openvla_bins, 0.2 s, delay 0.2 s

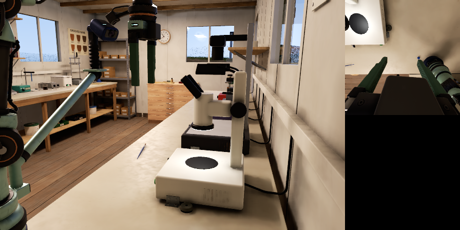R -72 -89 662, 0 98 20, -35 19 -92, 77. Camera 451, 0 -98 -20

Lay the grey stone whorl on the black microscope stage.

137 153 133 128 153 133 239
